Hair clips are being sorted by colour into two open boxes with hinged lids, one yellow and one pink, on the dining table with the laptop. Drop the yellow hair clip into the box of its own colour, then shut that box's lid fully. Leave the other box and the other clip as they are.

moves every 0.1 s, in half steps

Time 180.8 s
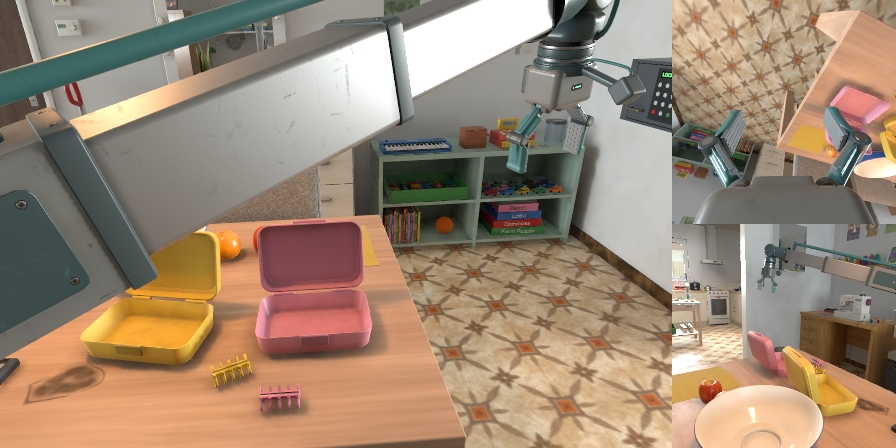C524 R574543403505599514410510457096e552493380

hold
B500503500
B500512500
B500525500
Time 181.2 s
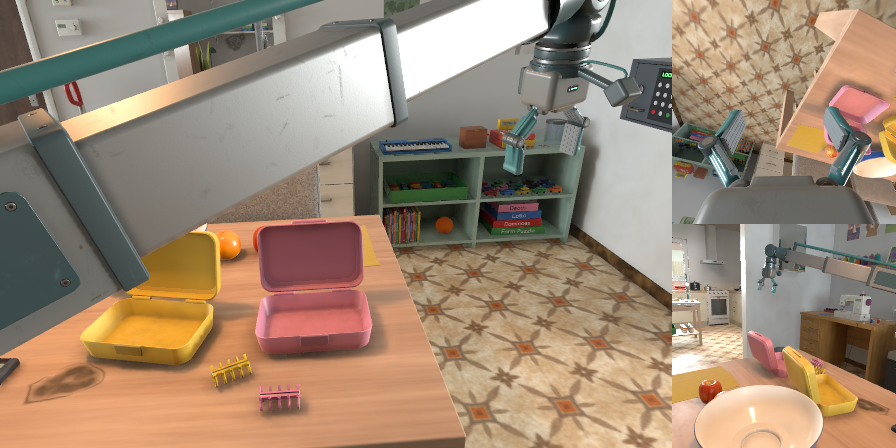C524 R573543403504599514410510457096e550493380

B500538500
B500548500
B500555500
B499561500
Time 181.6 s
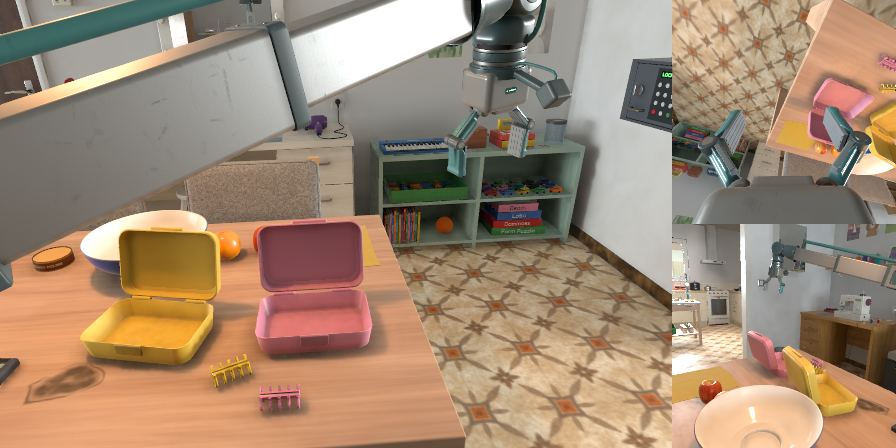C524 R550543401505599514410510457096e531493379

B499564500
B500565500
B500563500
B500559500
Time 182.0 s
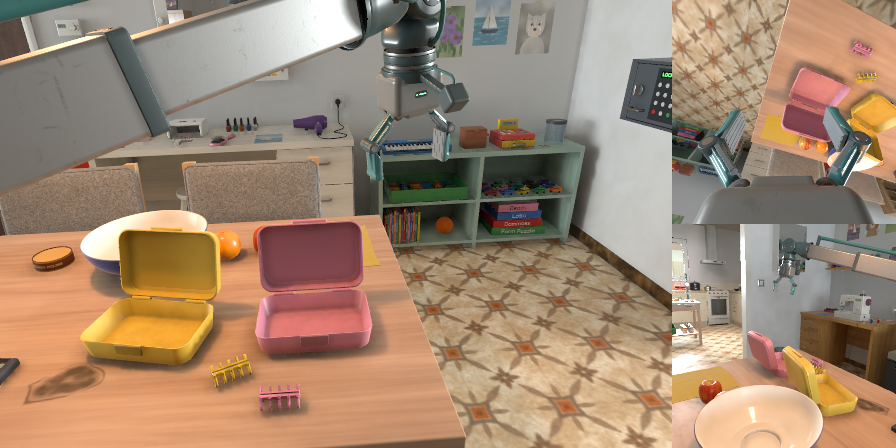C524 R525543400505599514410510457096e503493377

B500552500
B500542500
B500532500
B500520500
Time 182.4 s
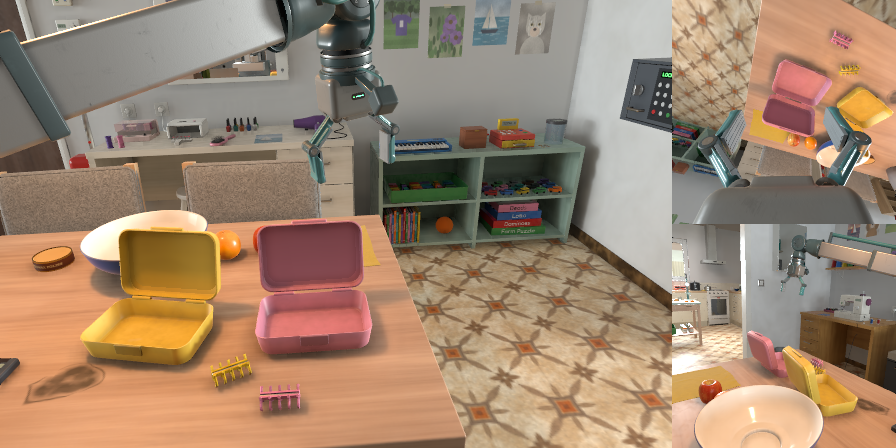C524 R505543398505599514410510458096e484493376

B500508500
hold
hold
R477522494497484494496 B500501500
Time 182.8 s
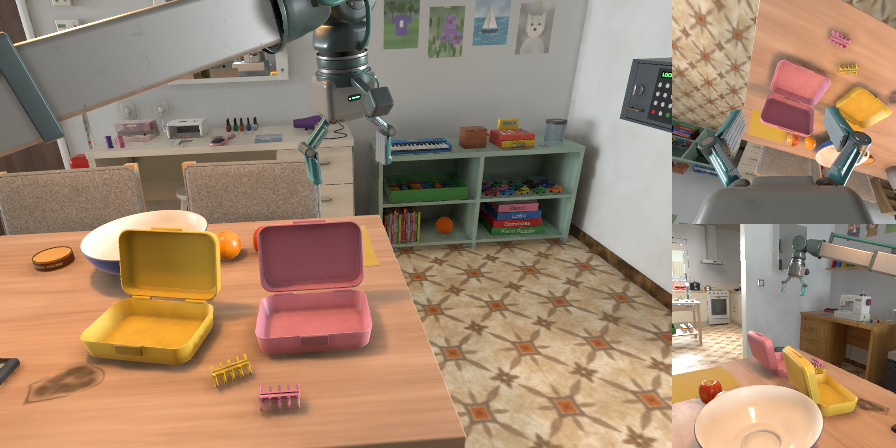C524 R504543398505599514410510457096e482493376

R450546490497466489491
R425574485496446482500
R412590480494434477488
R404600477493428476500
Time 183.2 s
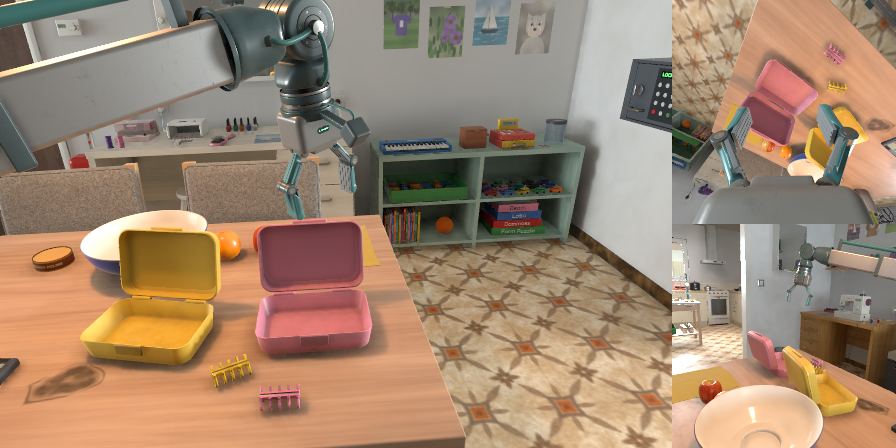C524 R494553396509599514424516437083e470502373

R400602476494424475495
R398602477494424475500
R398602477493424473494
R398604477493424473500
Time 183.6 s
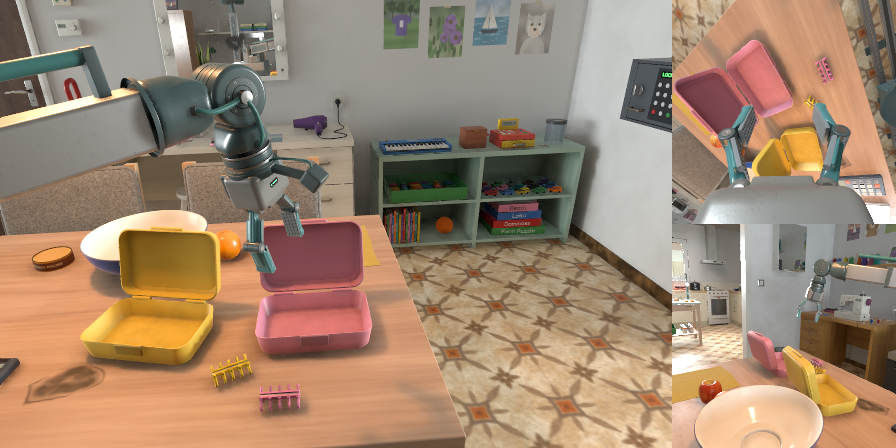C524 R478569393518597516459522411073e450517367

R400604479491424475495
R401606480493424476500
R402606482493424476496
R405610482493426476500
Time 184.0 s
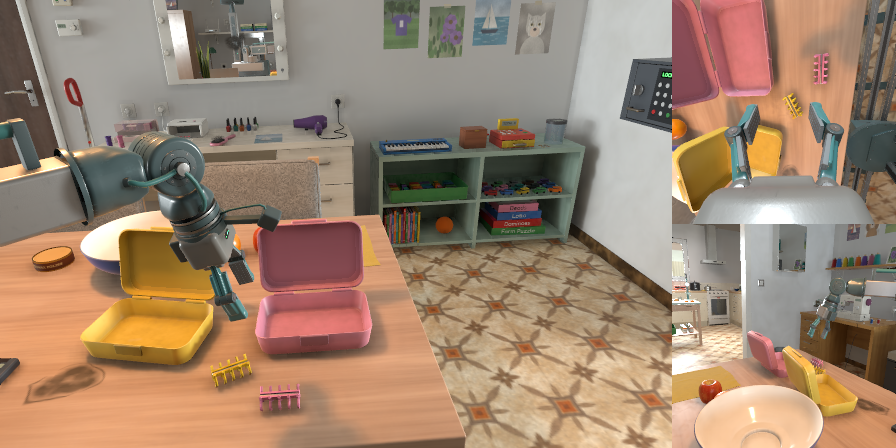C524 R460588389524595522508521402064e431533360

R411610485493428476500
R428608487496436479500
R448596493496448482500
R469566497497466489500
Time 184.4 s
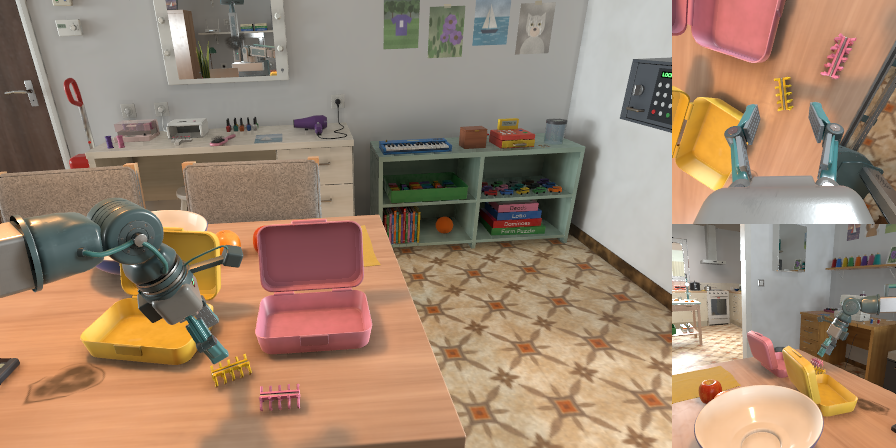C524 R449605387527592528542515411064e418549353

R484536499497482494497
hold
hold
hold
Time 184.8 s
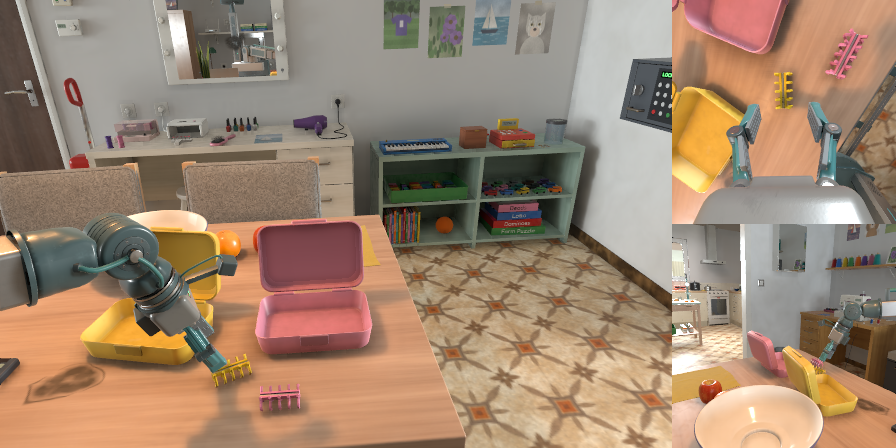C524 R448608387527592529547513413061e416553352

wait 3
R506522508
R511546517
R517564523
R518566524
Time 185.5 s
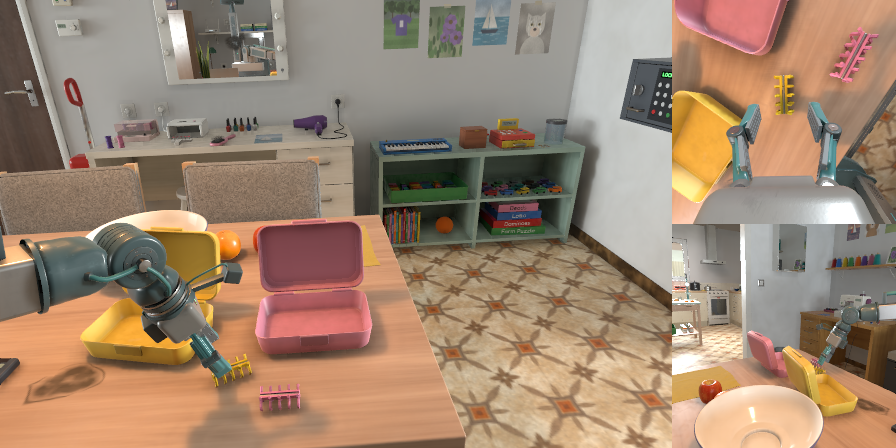C524 R449614389527592528547513413061e418557355

R517558520
R513548516
R510532510
hold
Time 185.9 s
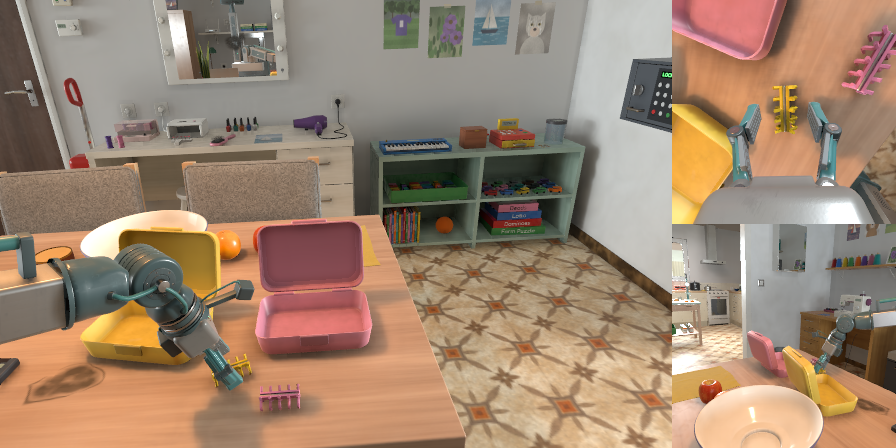C524 R452622392527592528547513413061e420565358

R501506501
R500502500500500500465
hold
hold
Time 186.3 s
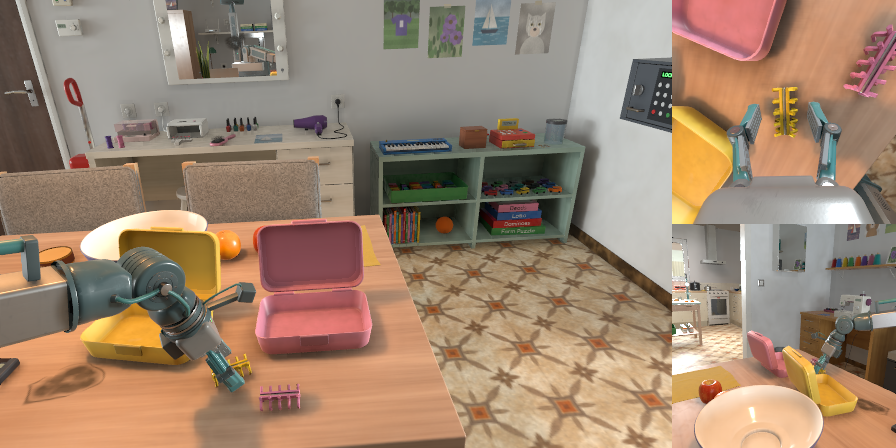C524 R452623392527592528547513413057e420565358

hold
hold
hold
hold
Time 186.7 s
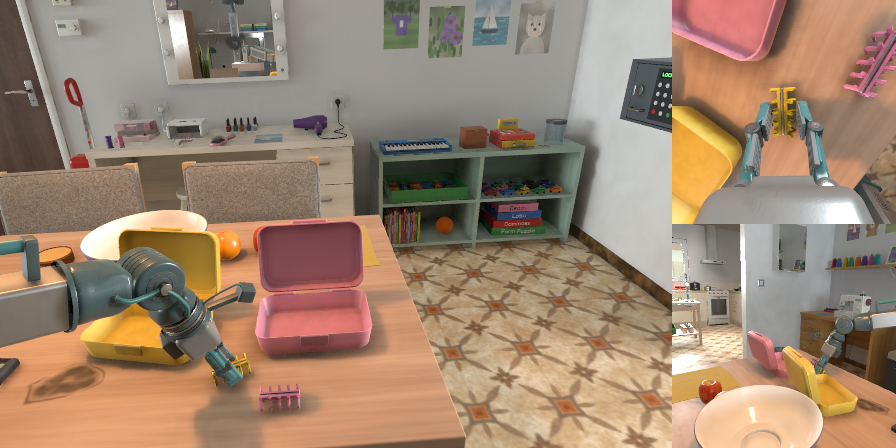C524 R452623392527592528547513413031e420565358

hold
R500500500500500500493
R500500500500500500504
hold
hold
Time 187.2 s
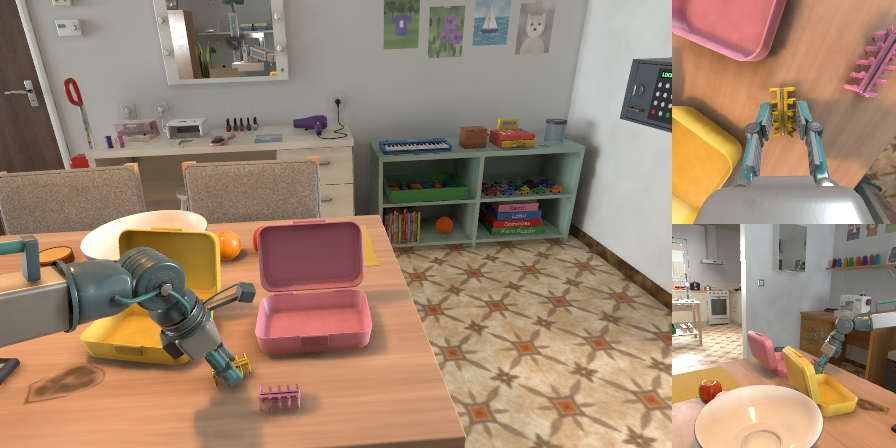C524 R452623392527592528547513413031e420565358

hold
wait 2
R490470507500496500500
R476440516501494501500
R455416528501488501500
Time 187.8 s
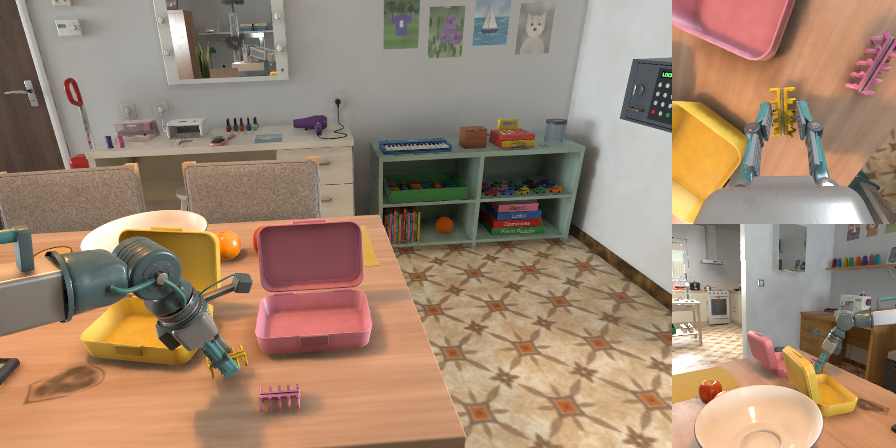C524 R450618393526592529549514414031e419562358

R436414541500484500500
R417428555500480500500
R405448564500478500500
R394470569500476500500
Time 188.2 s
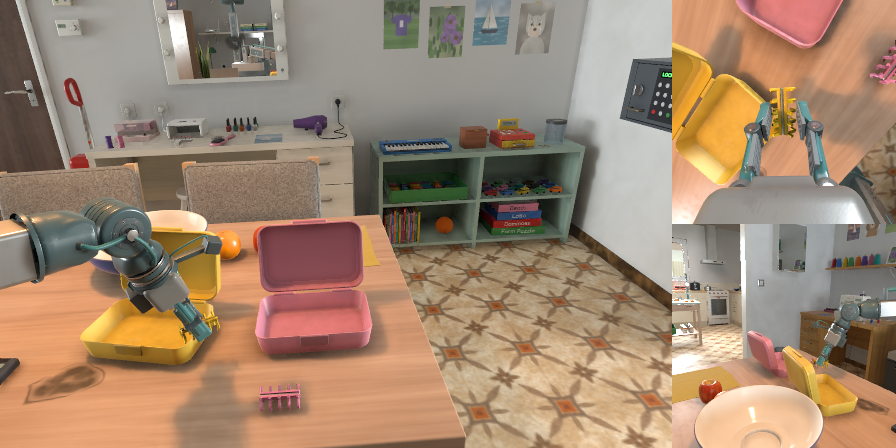C524 R437606402523592532558513419031e411552363

R391486572500474500500
R388498572501476501500
R391506572501478501500
R401514565501484501500
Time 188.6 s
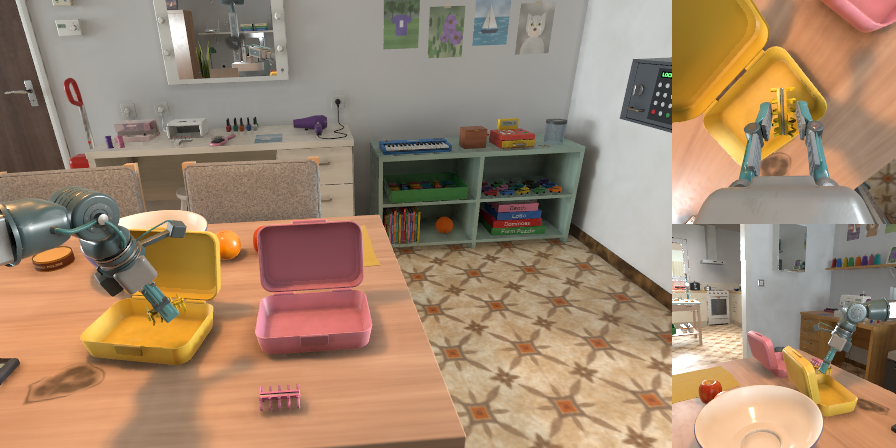C524 R419606413518592534567514427031e398551371

R418520554500488500500
R446516534
hold
hold
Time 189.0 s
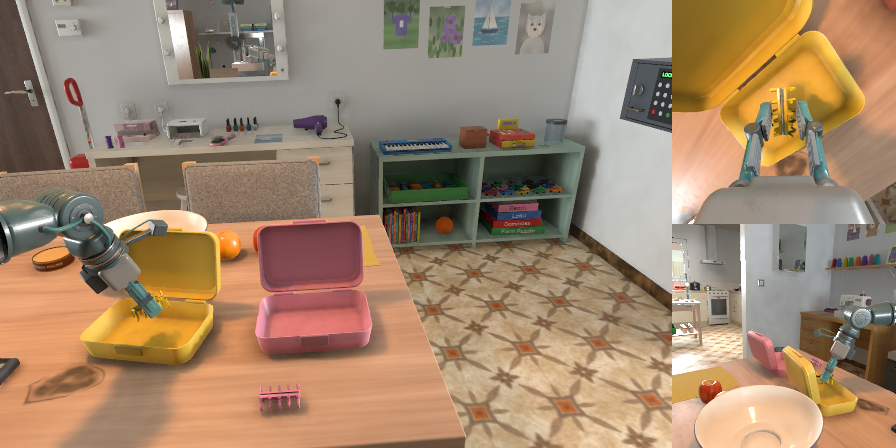C524 R411608418517592535570513430031e390553376

hold
hold
R497520503
R496538504
R494556506
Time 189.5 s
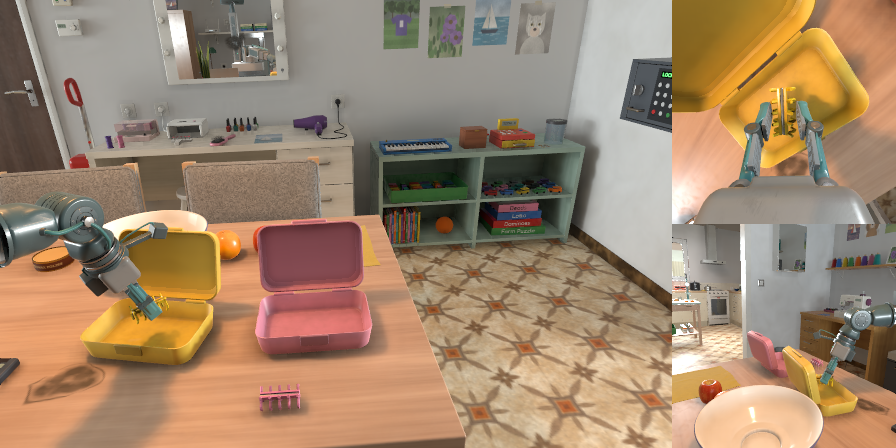C524 R410611419517592535570514430031e389555377

R494560506
R494554506
R496544504500500500519
R497528503
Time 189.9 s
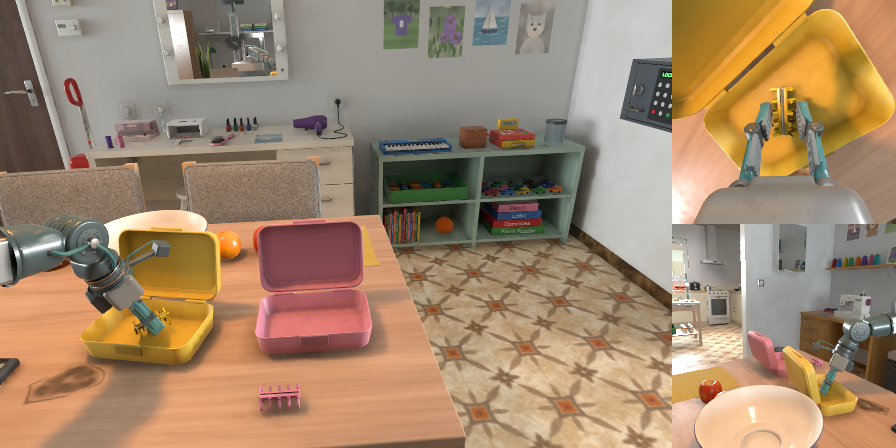C524 R409619420517592535570513430031e389562378

hold
hold
hold
hold
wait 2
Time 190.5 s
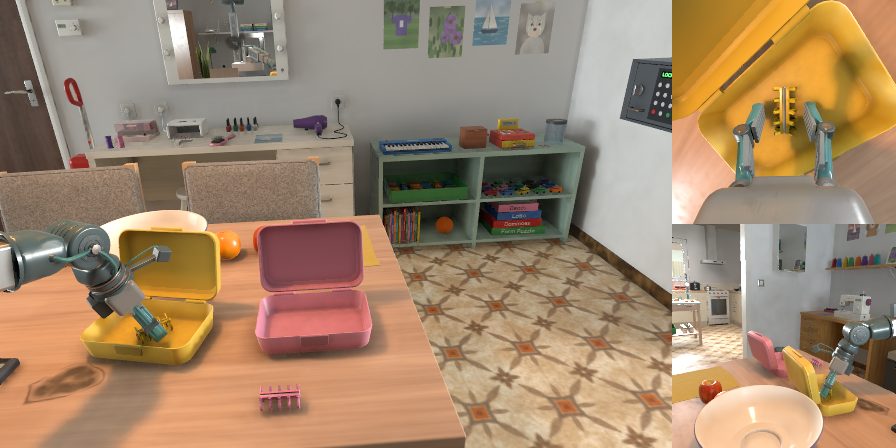C524 R409621420517592535570513430050e389564378

R503470500
R506438500500500500491
R508400511503500500500
R510380527503500500479
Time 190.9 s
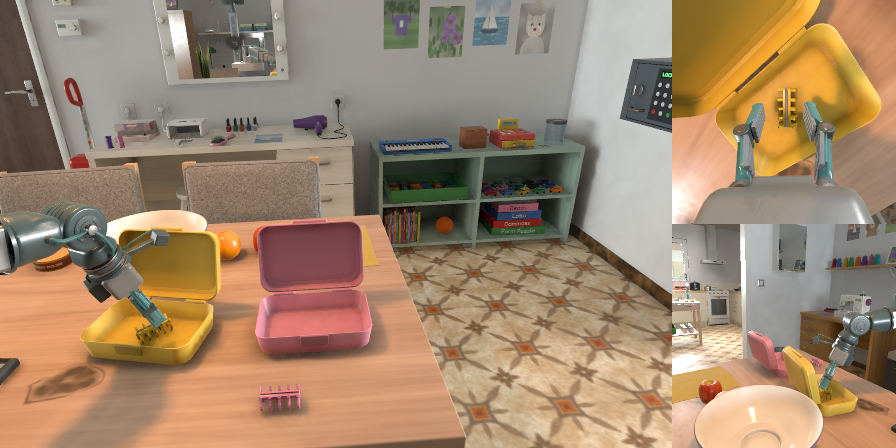C524 R410611421517592536570514430048e389557378

R510370547
R509370562504500501473
R509372571
R509376579506500500489
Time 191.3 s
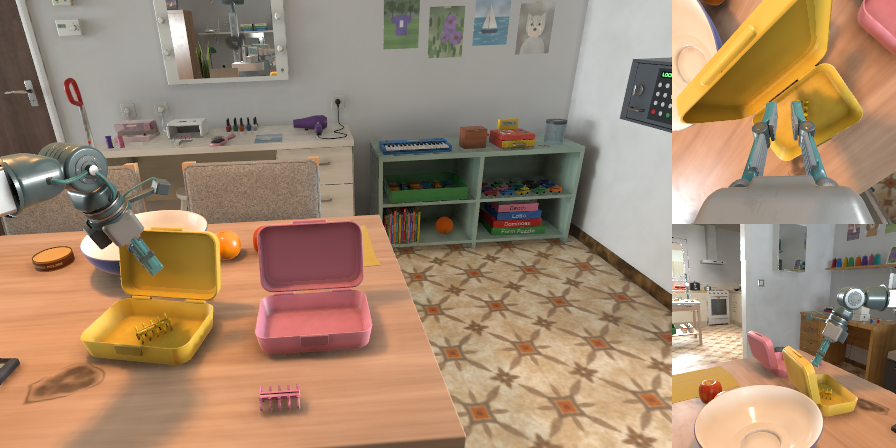C524 R411590430516591537570516430016e391540385

R511388593
R514406607504502499494
R518432623503502500500
R521462632503500500495
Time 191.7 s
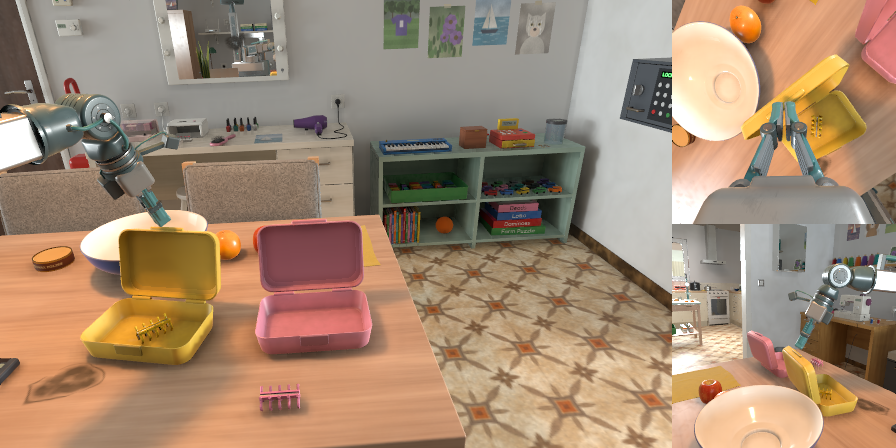C524 R414576447517591539570517430001e393527400

R518504620503500500500
R516544598
R510576561
R504588524
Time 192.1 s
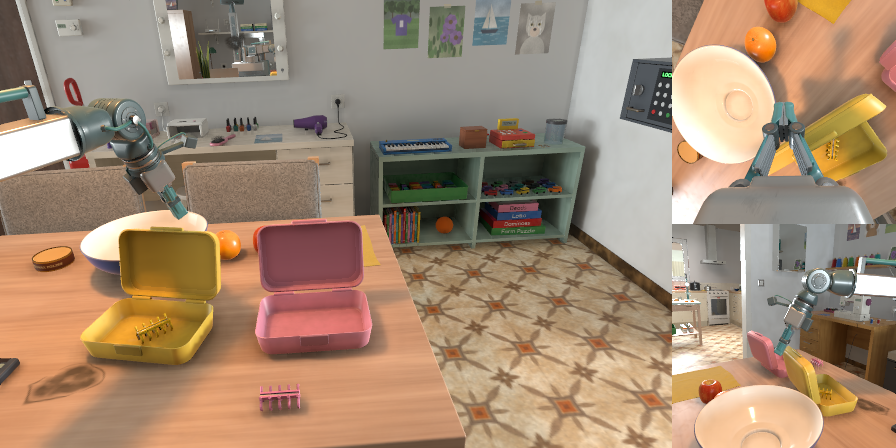C524 R416582462517590539570517430000e396530416

R496566482
R490536445
R486500421499500501500
R484480405
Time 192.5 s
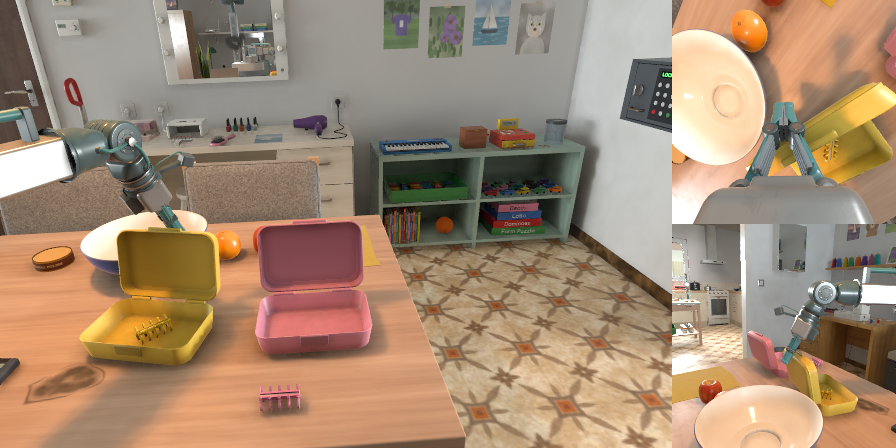C524 R414588454517590539570517430000e395537411

R483474395496500501500
R480478390
R479488385496500499500
R477504384496500499500
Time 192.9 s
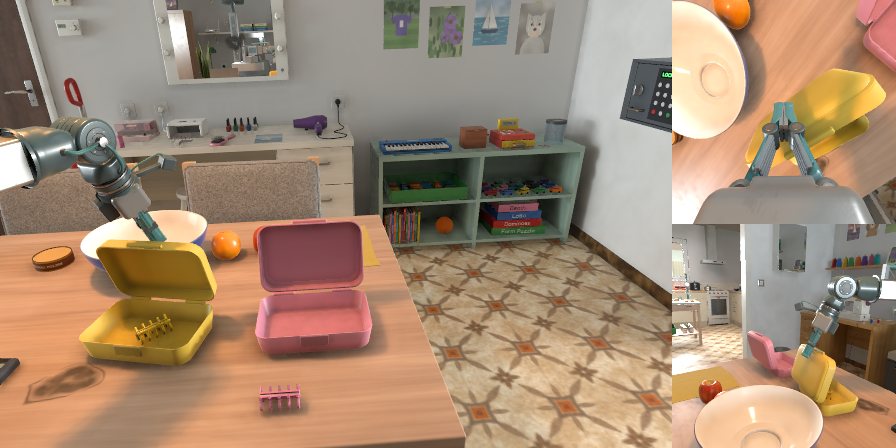C524 R411585437517591538570516430000e392534394

R477524387494500500500
R480542390494498500500
R484554397494498500500
R489560404494500500500
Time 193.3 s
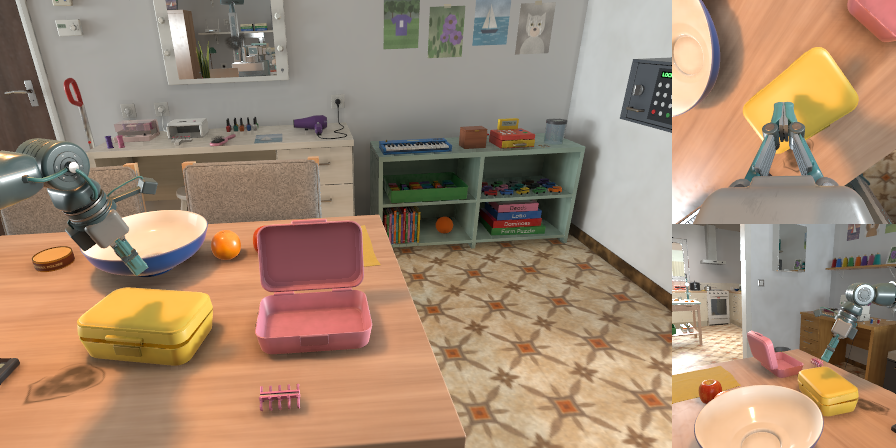C524 R409591419517592536570514430000e388538378

R491568424494500500500
R493576445
R497574469
R499566484
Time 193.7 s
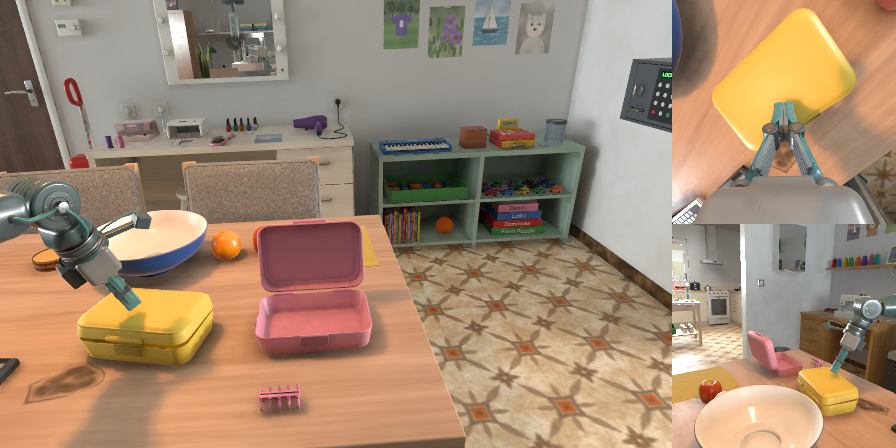C524 R408603410517593534570513430000e387547369

R499556493
R500546497
R500532500
hold
